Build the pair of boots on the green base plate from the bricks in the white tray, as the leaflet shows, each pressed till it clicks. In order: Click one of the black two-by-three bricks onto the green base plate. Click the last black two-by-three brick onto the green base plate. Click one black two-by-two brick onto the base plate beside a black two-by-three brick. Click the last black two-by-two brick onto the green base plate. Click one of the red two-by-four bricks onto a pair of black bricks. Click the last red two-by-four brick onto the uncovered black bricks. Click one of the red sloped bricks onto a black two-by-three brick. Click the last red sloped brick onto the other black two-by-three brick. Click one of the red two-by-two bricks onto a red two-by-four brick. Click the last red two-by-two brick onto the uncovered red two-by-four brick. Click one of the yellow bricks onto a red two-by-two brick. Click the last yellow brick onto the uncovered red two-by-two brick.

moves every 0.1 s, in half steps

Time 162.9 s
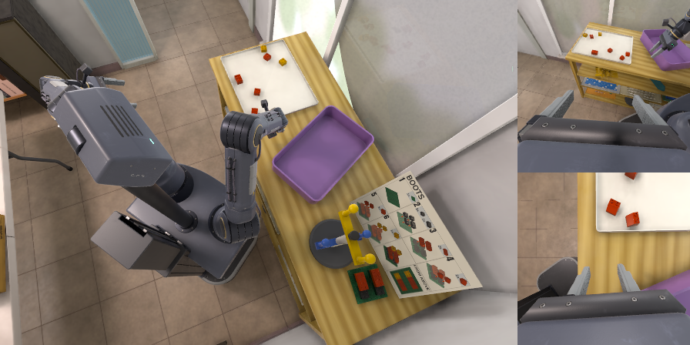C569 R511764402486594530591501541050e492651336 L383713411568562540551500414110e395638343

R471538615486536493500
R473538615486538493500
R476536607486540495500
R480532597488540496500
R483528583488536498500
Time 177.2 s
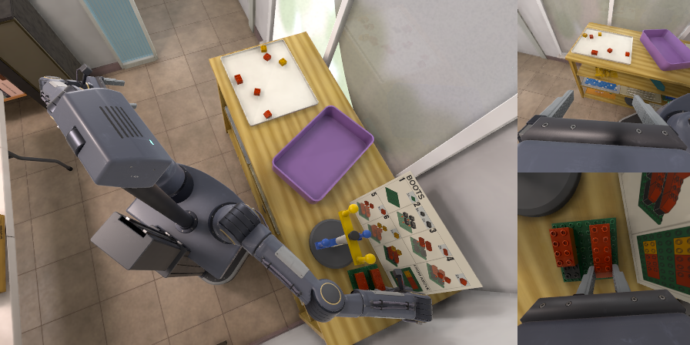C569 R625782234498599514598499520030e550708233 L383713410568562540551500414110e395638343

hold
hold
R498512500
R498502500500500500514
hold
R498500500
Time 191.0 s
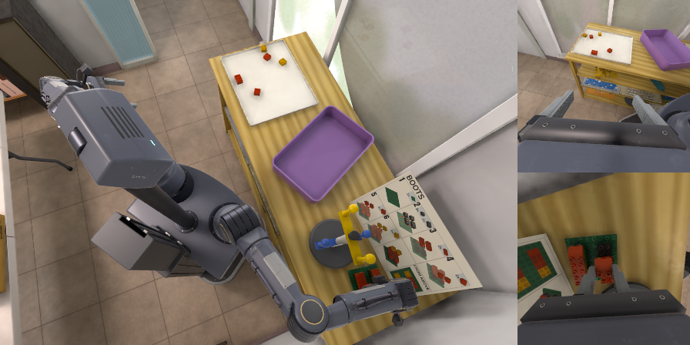C569 R609771237499600501402499479030e534695223 L383712410568562540551500414110e395638343

hold
hold
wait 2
R498498502
R498498504
hold
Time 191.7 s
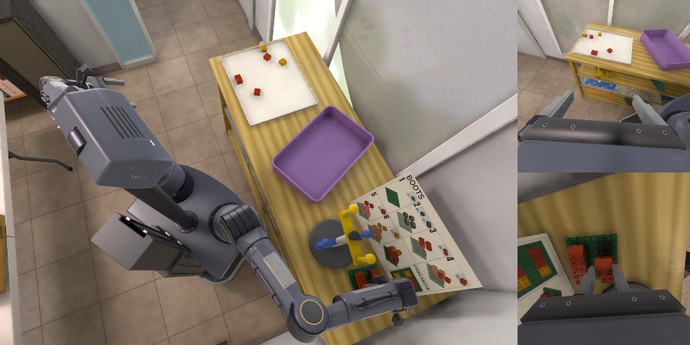C569 R609771237500600501402500479030e534695223 L383712410568562540551500414110e395638343

R498498502
hold
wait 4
R499496484
R499496470498500500500
R497506468
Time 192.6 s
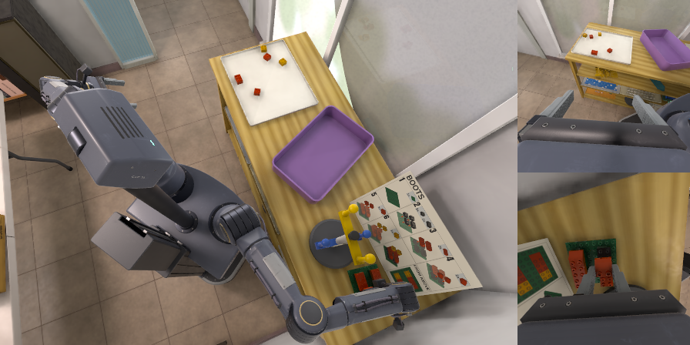C569 R609770233500600500402500479030e534695223 L383712410568562540551500414110e395638343

R499520480
R498528490
R500528498
R498522502
R498516502
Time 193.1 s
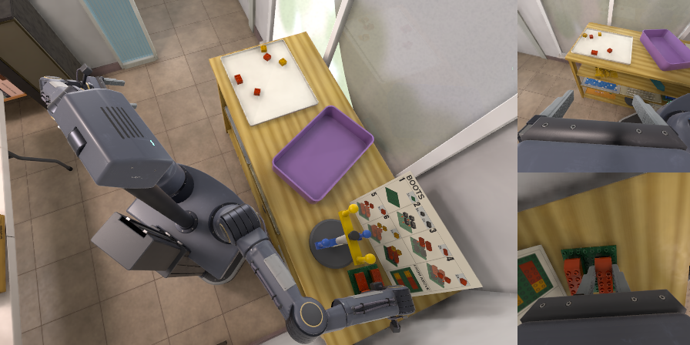C569 R609777231500600500402500479030e534699222 L383712410568562540551500414110e395638343

R498510502
R498506502
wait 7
R500498502
hold
R500500502
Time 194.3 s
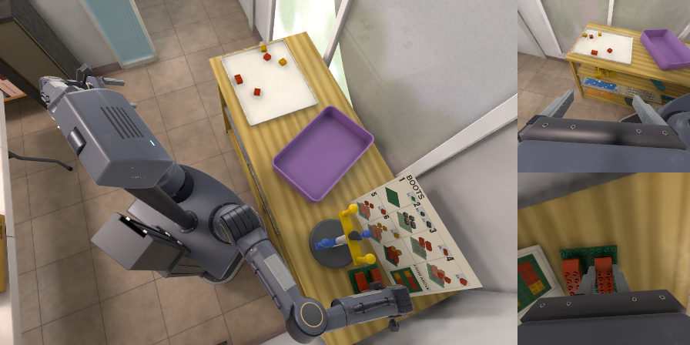C569 R609778231500600500402500479030e534699222 L383712410568562540551500414110e395638343

R498502500
R498502500
R498504500
R500504502
hold
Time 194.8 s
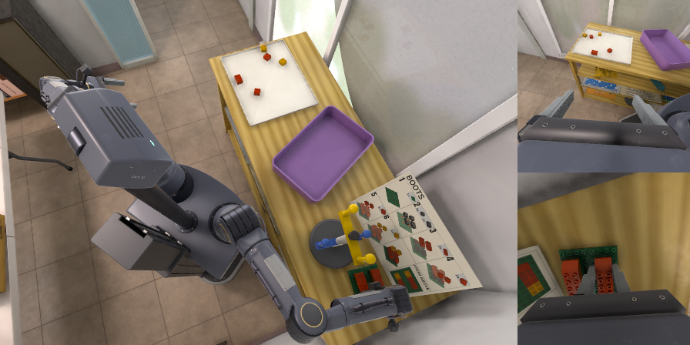C569 R609779231500600500402500479030e534700222 L383712410568562540551500414110e395638343

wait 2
R498506500
R498510500500500498500
R498516500
R498520502
R498524502
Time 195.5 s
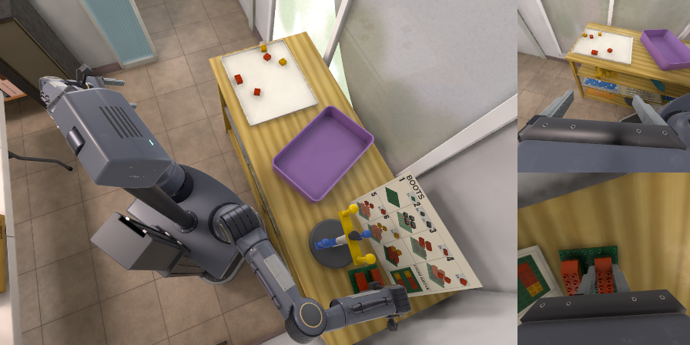C569 R609780231501600500402501479030e534700221 L383713410568562540551500414110e395638343

R498524502
hold
hold
R498514500
R498502500500500500514
R498500502
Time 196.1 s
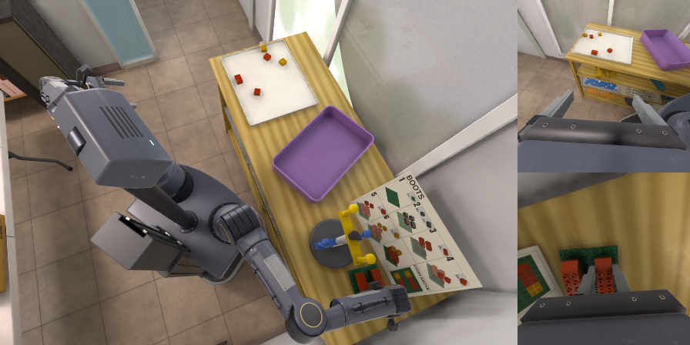C569 R609780231501600500402501479030e534700221 L383713410568562540551500414110e395638343

hold
hold
hold
hold
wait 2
R498478502
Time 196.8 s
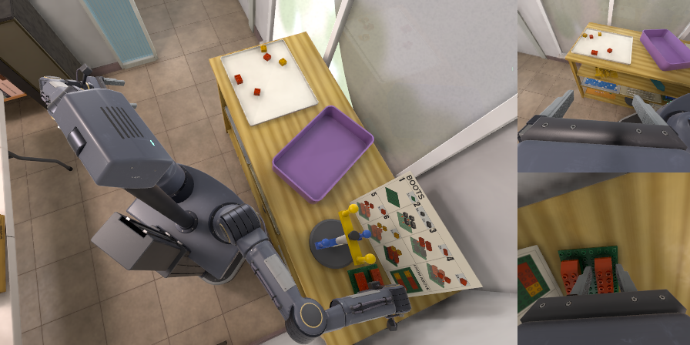C569 R609780232501600500402501479044e534700221 L383712410568562540551500414110e395638343

R498456502
R498438502
R492438500
R476438491498494500500
R451442480498486500503
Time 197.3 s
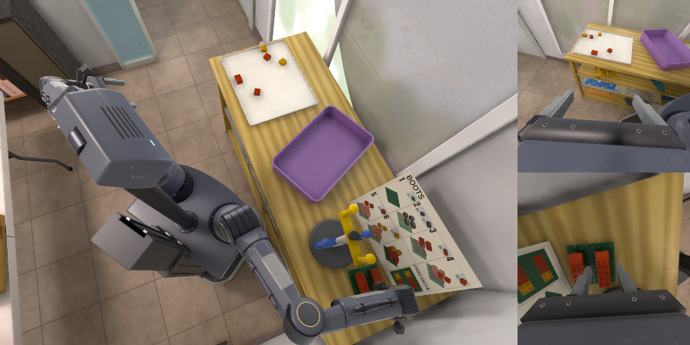C569 R607767231501600499402501478044e530692222 L383712410568562540551500414110e395638343

R421438467496478500500
R397436464494472500505
R383428475490468498500
R380424495488466496500e370426509
R387422525488464494500e371434521
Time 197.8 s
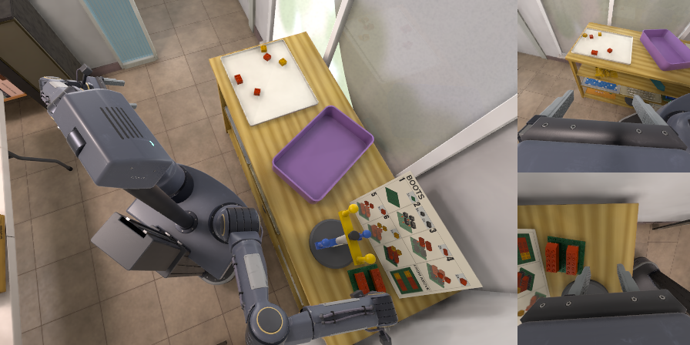C569 R582749225504600493411500455049e504674221 L383712410568562540551500414110e395638342

R396424552486464491500e375444529
R413430581484464489500e395458530
R432438599483466487500e417478523
R451446620483466485500
R469456629485468485500
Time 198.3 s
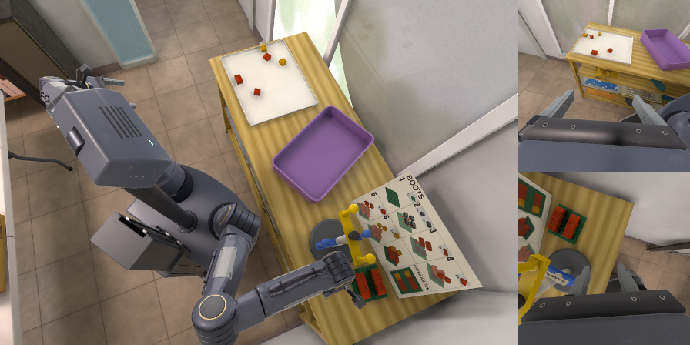C569 R561732246519596481429500429049e479665228 L383713410568562540551500414110e395638343

R484466637487468485500
R492474642489468486500
R500482646493468484500
R504488648493466484500
R508494648495466484500e582458553
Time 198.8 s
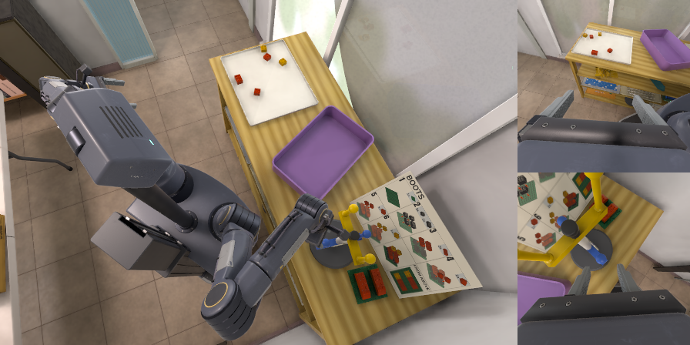C569 R559726281538590479452499412049e488657235 L383712410568562540551500414110e395638343

R506498652495466486500e585454570
R504502654497464486500
R500506654499462486500
R496512656501460486500
R490516652502458488500
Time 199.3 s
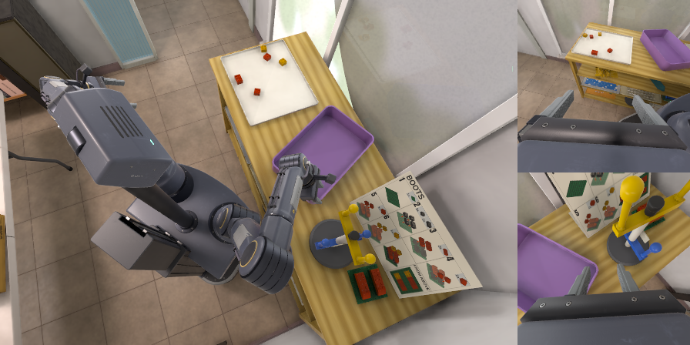C569 R559728320553584489482498402049e507645258 L383712411568562540551500414110e395638343

R482522651502456490500
R476526651502456490500
R470530649504456490500
R466532649504454492500
R464532647504454492500
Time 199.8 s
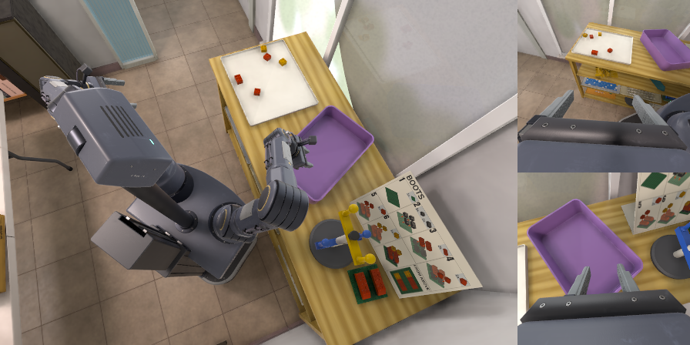C569 R553736357560579511520499402049e516642288 L383713411568562540551500414110e395638343

R462534645506454492500
R458538646506454492500
R456538644506456492500
R454538642508458494500
R454538642508458494500
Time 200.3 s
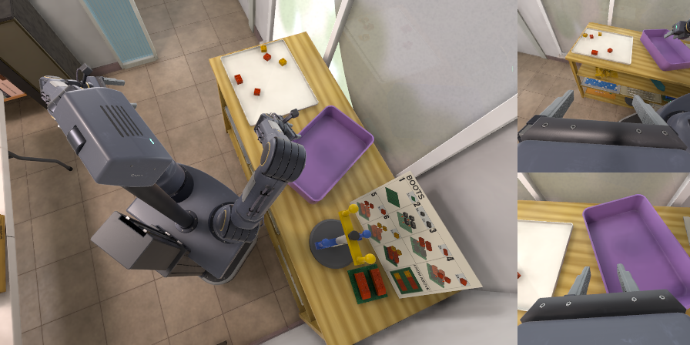C569 R543746393555575536555499417049e517647317 L383713411568562540551500414110e395638343

R452540642508458492500
R450540640510458492500
R448540638512458492500
R446540636512460492500
R442544636512460492500
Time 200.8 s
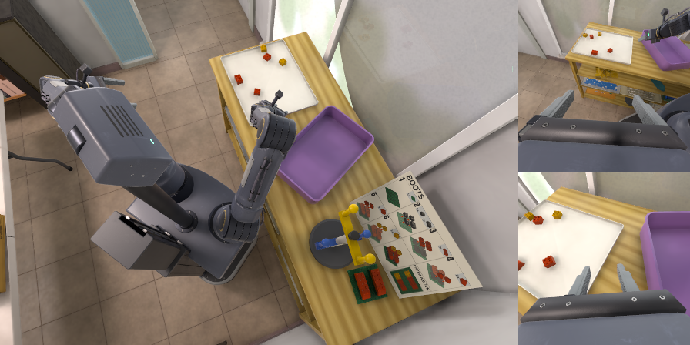C569 R531758428543569558581499441049e515661341 L383713411568562540551500414110e395638343

R439544632514460493500
R431548627516460493500
R427548617516460495500
R426546601516464497500
R437536580514470497500
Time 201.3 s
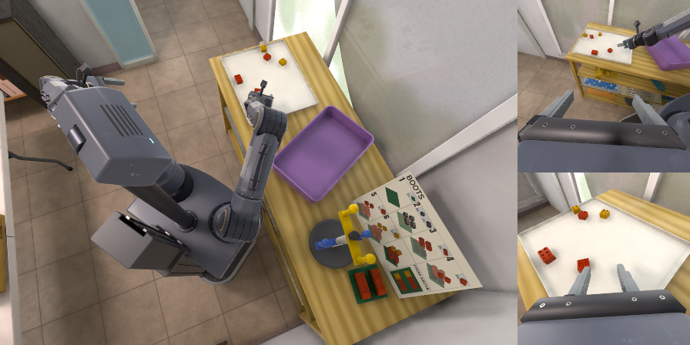C569 R514772458524560576596500471049e513682360 L383713411568562540551500414110e395638343

R448528558512476496500
R462516541510484498500
R479504521
R494498508504496500500
hold
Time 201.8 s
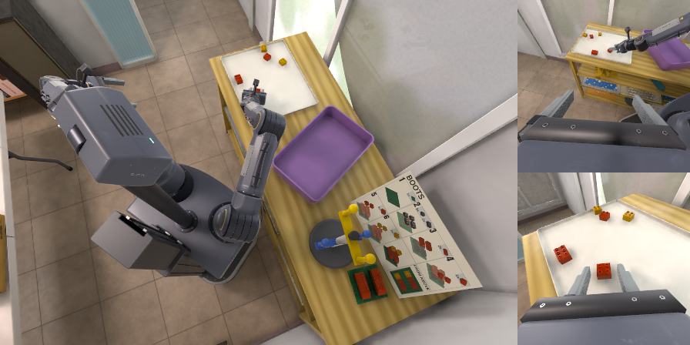C569 R505778468515555582598500483049e513692364 L383713411568562540551500414110e395638343

hold
R501502514
R503508528
R501520530500498500500
R503528522
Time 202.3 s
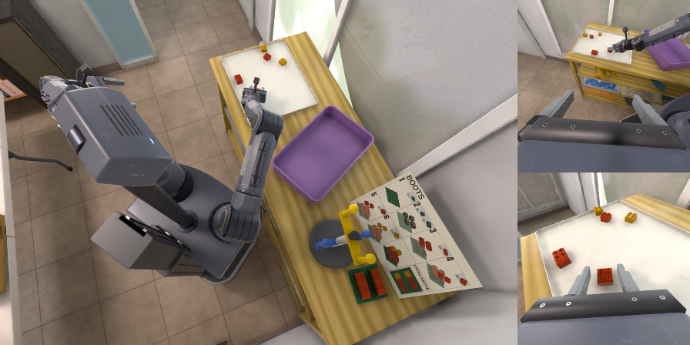C569 R506780472514555583599500484049e511696366 L383713411568562540551500414110e395638343

R502530510
R502522502502500500500
R500510500
R502502498
hold
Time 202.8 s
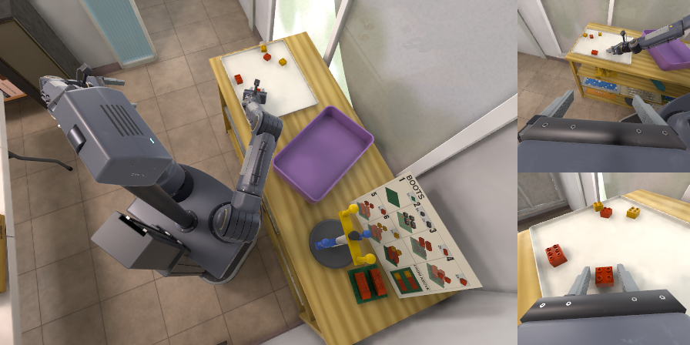C569 R506785474513554583599500484049e511701368 L383713411568562540551500414110e395638343

R500498496500500500460
R500498498500500500460
R500498498500500500460
R500498498500500500460
R500498498500500500469
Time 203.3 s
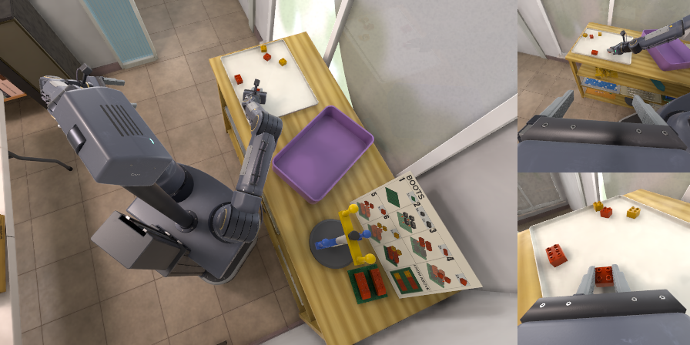C569 R506785474514554583599500484030e511701368 L383713411568562540551500414110e395638343

hold
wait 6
R502498494
hold
hold
hold
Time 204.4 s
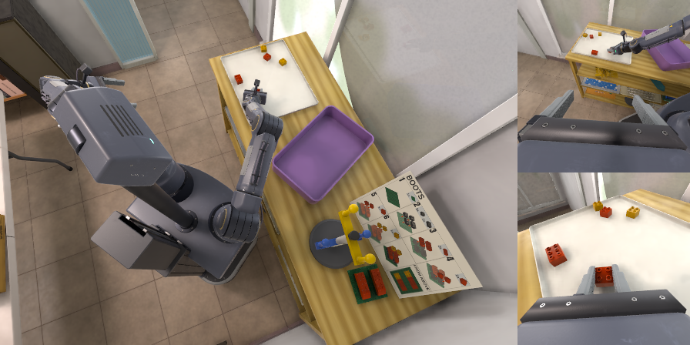C569 R506785474514554583599500484030e512701368 L383713411568562540551500414110e395638343

R500478496
R500456496
R500440494
R502440488
R507438474498496500500
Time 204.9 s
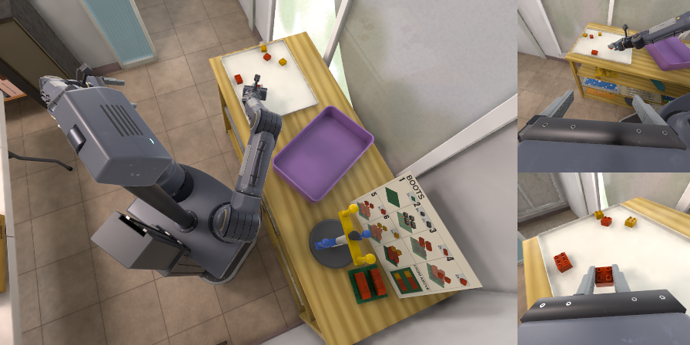C569 R506775473513554583599500484030e510692365 L383713411568562540551500414110e395638343

R516438455494492500500
R529436427490486502500
R538436401488482502500
R543442384486482501500
R543448378484482501500
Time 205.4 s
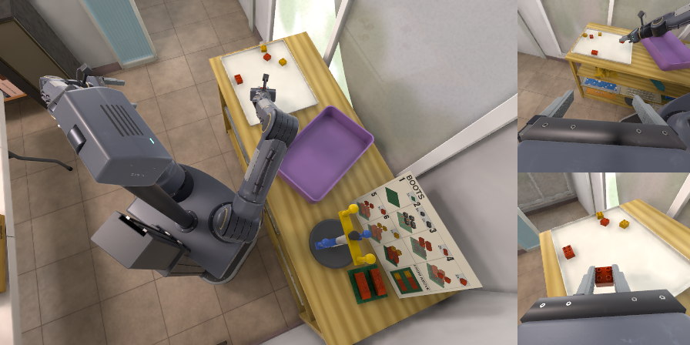C569 R513759453504561579600499496030e521671349 L383713411568562540551500414110e395638343

R543454376484484501500
R545456374486486499500
R543460372486486499500
R541462370488488500500
R541462372490490500500
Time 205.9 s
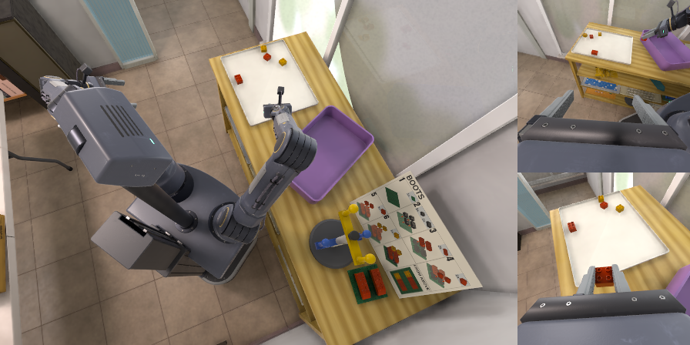C569 R524748421494570571600500508030e527654322 L383713411568562540551500414110e395638343

R543460372492492500500
R543458372
R543456372
R541454376
R541450374502502500500
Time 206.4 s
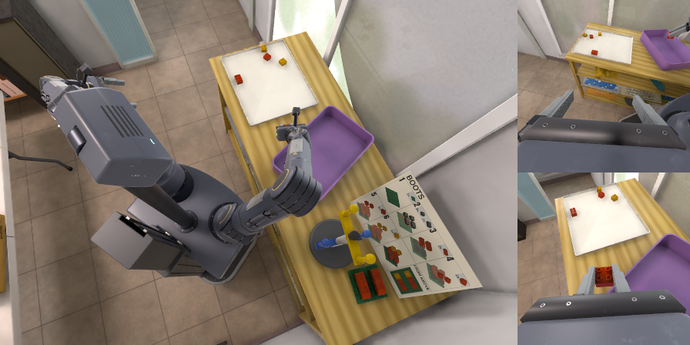C569 R535737389492572569599500511030e522644291 L383713411568562540551500414110e395638343

R539450375506506500500
R541448376508508500500
R539448375510512500500
R539450377512514500500
R537452375514518501500
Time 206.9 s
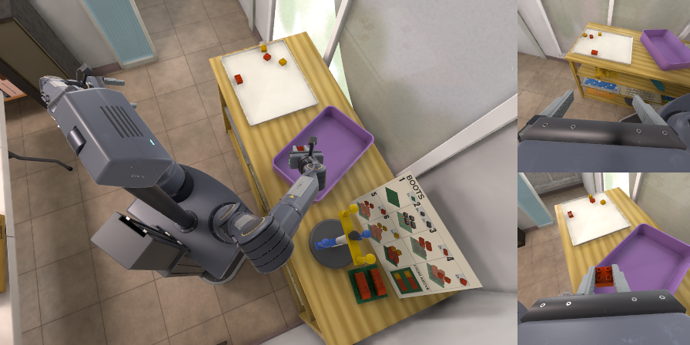C569 R544724358498566575600500503030e503643263 L383713411568562540551500414110e395638343

R537454371516522501500
R535462369516528499500
R535468367516532499500
R531478367516534499500
R532486363516536497500
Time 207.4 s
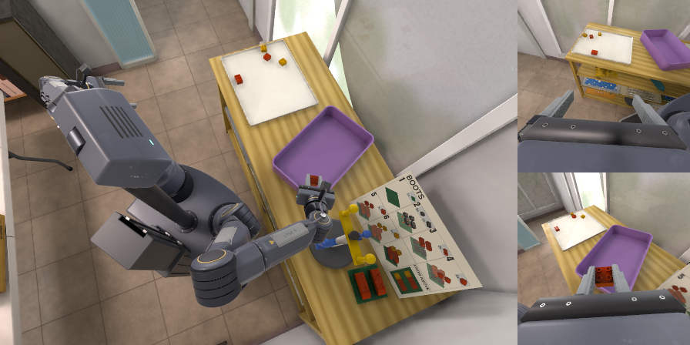C569 R553715325518554582598500478030e478648249 L383712410568562540551500414110e395638343

R530496361512540494500
R530506359510544494500
R530516357510546496500
R530524359508546496500
R532534357506546496500e471522483
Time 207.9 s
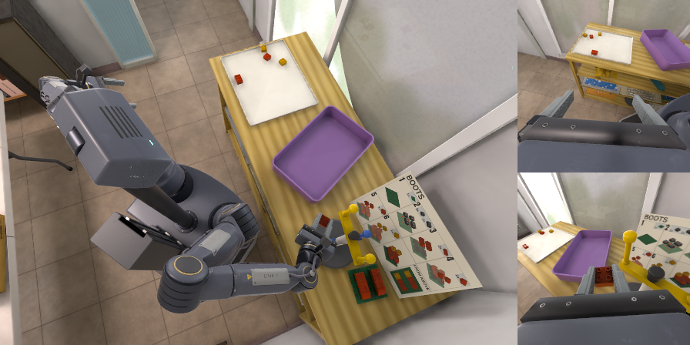C569 R560717289550543575583501444030e462654247 L383712410568562540551500414110e395638343

R534542363504546496500
R539556367502546498500
R543566376498546500500
R551580384496544502500
R556588396494540506500
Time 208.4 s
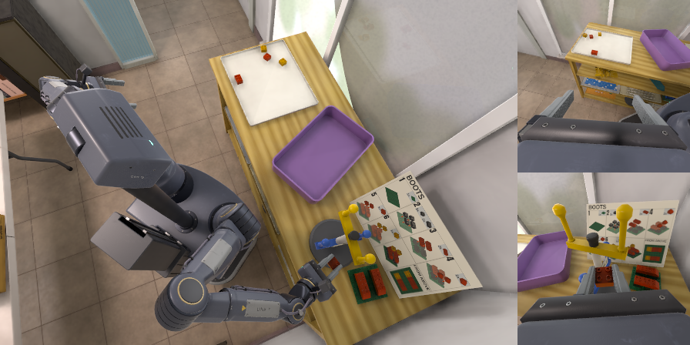C569 R569731257576541551556501417030e461663235 L383712410568562540551500414110e395638343

R570598415494536510500
R581602433492532512500
R592598462493528514500
R599592482493526514500
R598576500494524512500
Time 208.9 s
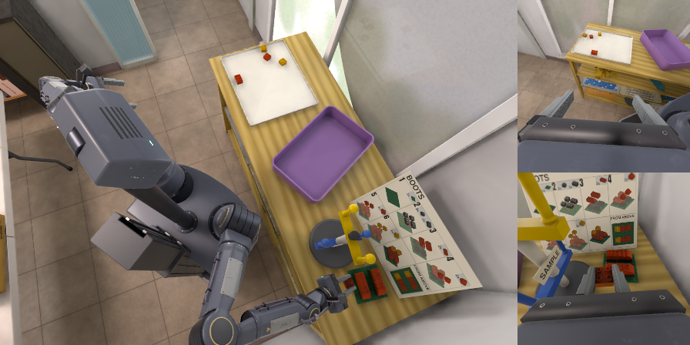C569 R590756243582550529532501405030e478682215 L383712410568562540551500414110e395638343

R590560510496520510500
R569540515496516506500
R548524512498510504500
R526508507
hold
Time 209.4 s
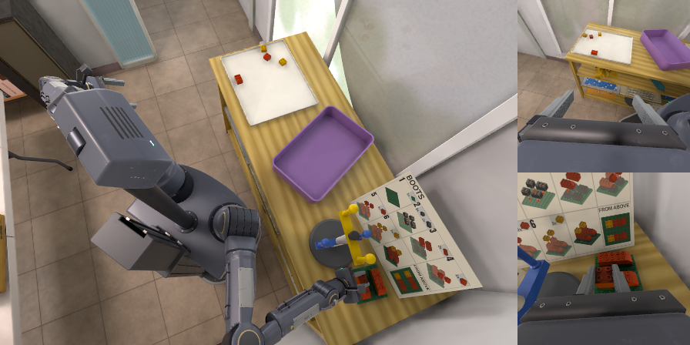C569 R605766246582555518521501402030e493699208 L383712410568562540551500414110e395638343

R502498500
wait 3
R500498502
R500498504
hold
hold
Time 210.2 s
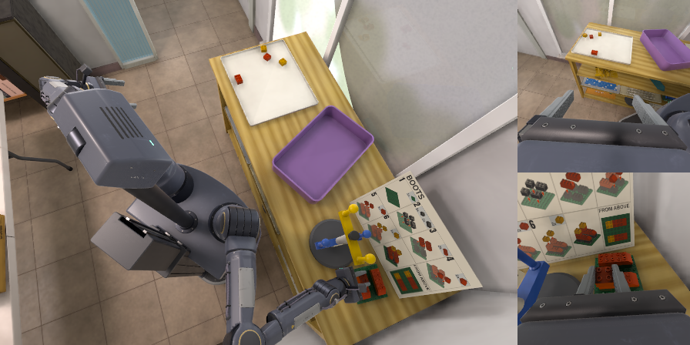C569 R606766246582555518521501402030e493699208 L383712410568562540551500414110e395638343

hold
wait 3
R516504505
R534508509498502500500
R551510514
R559512514
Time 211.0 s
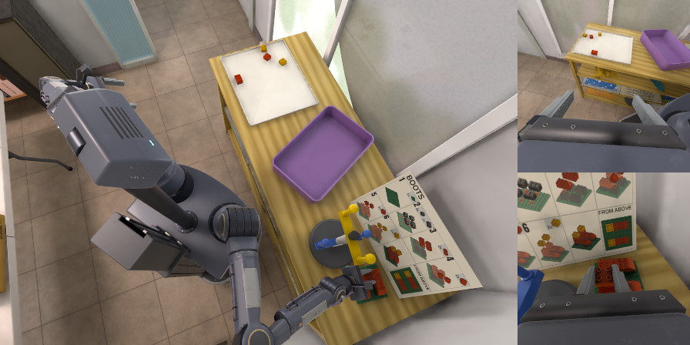C569 R613768248582555517521500402030e499702208 L383712410568562540551500414110e395638343

R561512514
R556512512
R540514510
R520518505
R508516502
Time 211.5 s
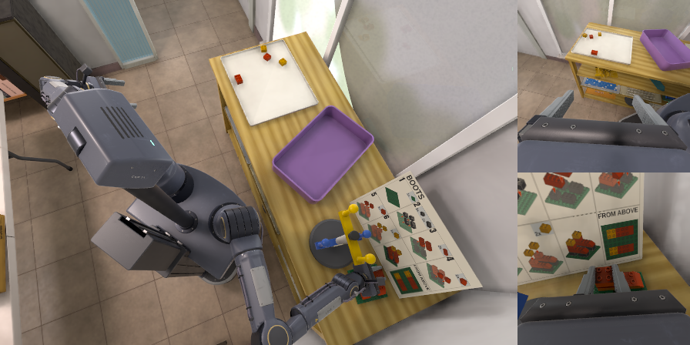C569 R624772250582555517520500402030e511707209 L383712410568562540551500414110e395638343

R502512502
hold
R498500500
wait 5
R500498502
hold
R500500502
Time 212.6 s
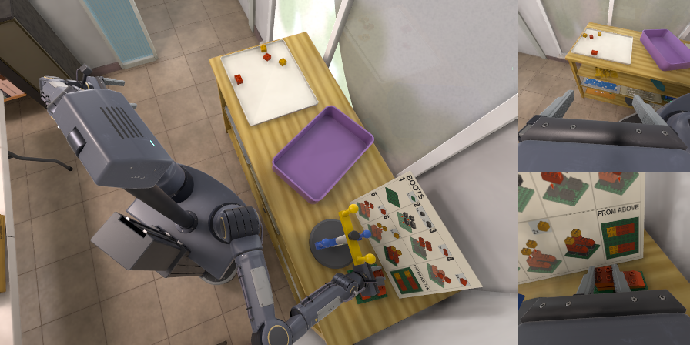C569 R624773250582555517520500402030e512709209 L383712410568562540551500414110e395638343

hold
R500502502
R500502502
R500504500
R500504500
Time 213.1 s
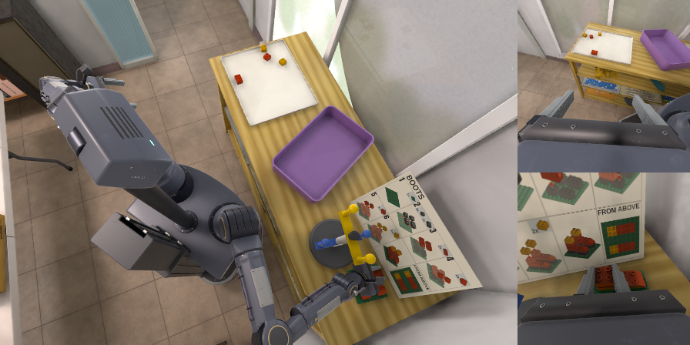C569 R624774250582555517520500402030e512710209 L383712410568562540551500414110e395638343

hold
hold
hold
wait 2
R498506502
R498510502
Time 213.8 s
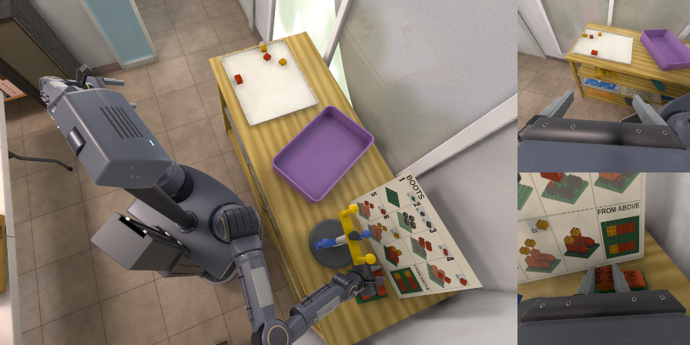C569 R624774250582554517520500402030e512711209 L383712410568562540551500414110e395638343

R498514500
R500518500500502502500
R498520500500502504500
R498522500
R498524500
hold
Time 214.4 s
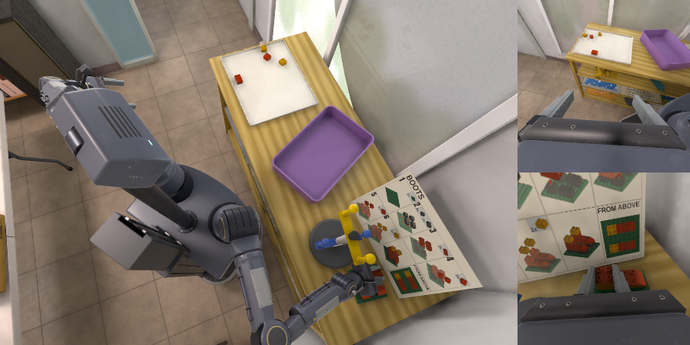C569 R624775250583554517520500402030e512713208 L383713410568562540551500414110e395638343

hold
R498514500500500502500
R498504500498500500514
R500502500
hold
hold
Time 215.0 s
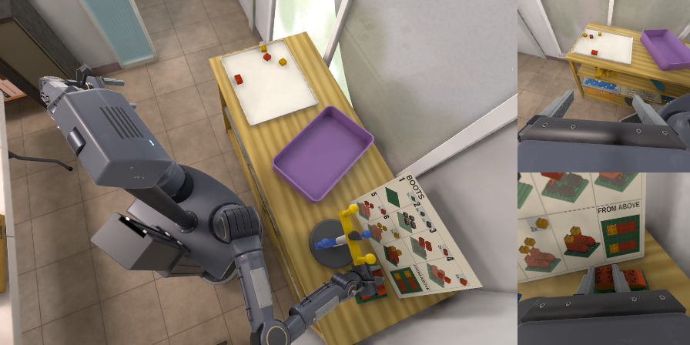C569 R624775250583554517520500402030e511713208 L383712410568562540551500414110e395638343

hold
hold
hold
hold
hold
hold
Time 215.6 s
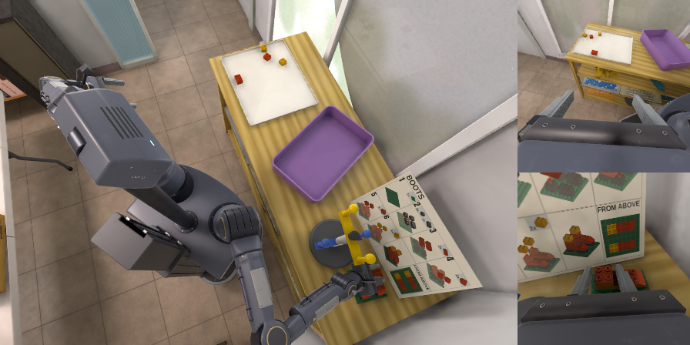C569 R624775250583554517520499402044e511713208 L383712410568562540551500414110e395638343

R482488497
R466476495
R452468490500502500500
R449468486
R443472472500510502500
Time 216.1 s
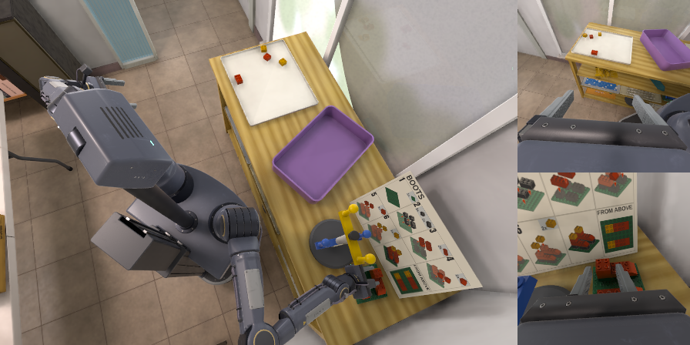C569 R614769247583554515519499402044e503707207 L383712410568562540551500414110e395638343

R438478453500518504503
R429478431500530506500
R421474417500540508504
R415460417502550510500
R415442424502556510503
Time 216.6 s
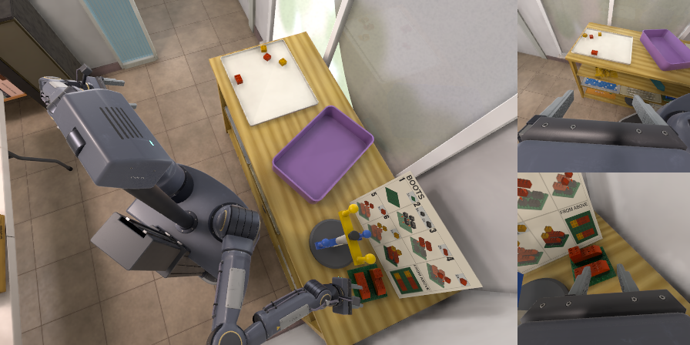C569 R594761229579560488485500401050e482699208 L383712410568562540551500414110e395638343

R418422447502562508500
R423404467502564506500
R432396495502562504500
R441394520502560504500e510396556
R448400546500554502500e528408557
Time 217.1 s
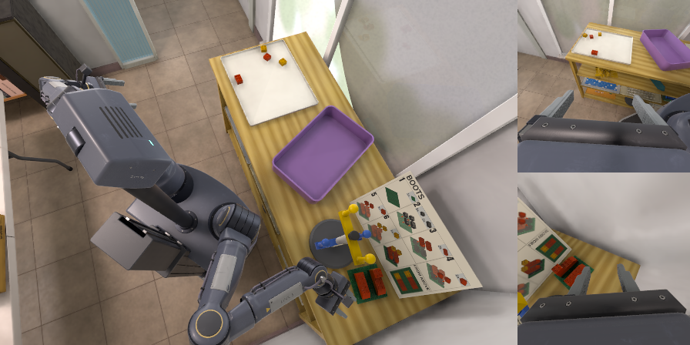C569 R576736225560564451436500423050e475676220 L383712410568562540551500414110e395638343

R453406564500550500500e540418556
R457420584498544498500e552426556
R462434597498536498500e564436557
R468452605496528498500e570442559
R472466603496520498500e572448561
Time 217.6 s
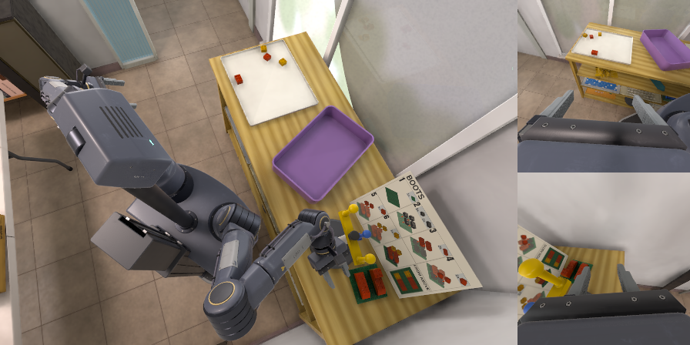C569 R566719248542561433415500448050e487658234 L383713410568562540551500414110e395638343

R476480591496514500500e564458557
R481488577498510500500
R488494558498508500500
R492494540
R495496520500502500500
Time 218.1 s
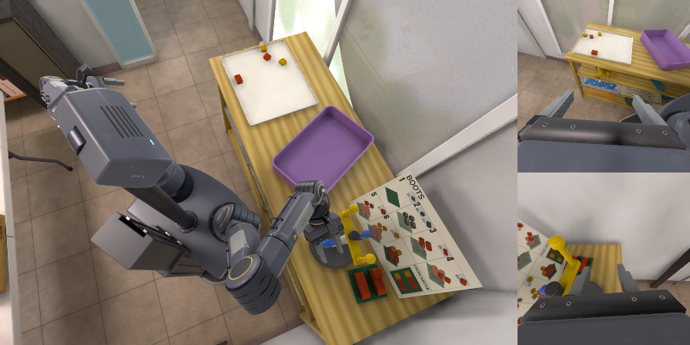C569 R562716263537559428411499454050e499650246 L383712411568562540551500414110e395638343

hold
hold
hold
B502503501
B508510504
B516520509
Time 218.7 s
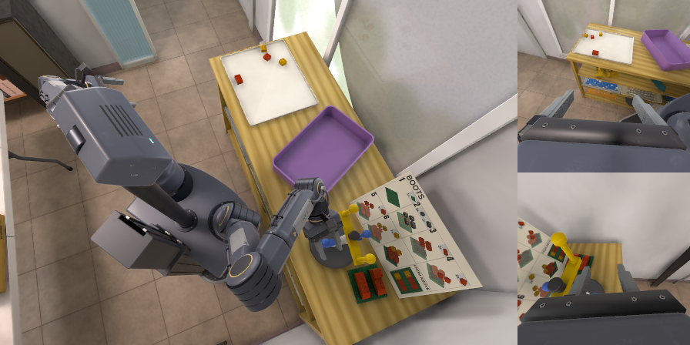C569 R561717266537560429412500453050e499650248 L382712412567562541552500415110e394638344

B524531513
B530540516
B535547519
B539552522
B540553522
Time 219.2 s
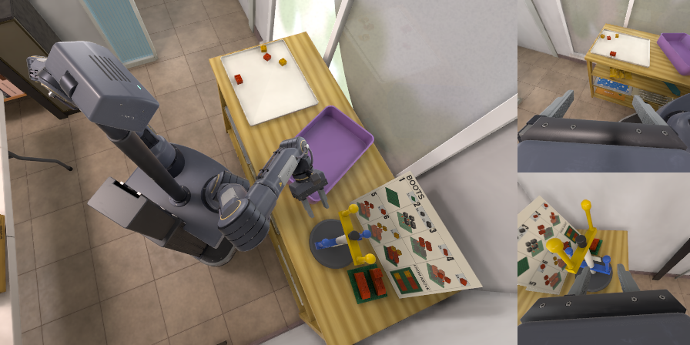C569 R553716302542559431415500448050e494650277 L365713436565562545557500418110e383638366

B538550521
B536548520
B530539517
B524532514
B516522509
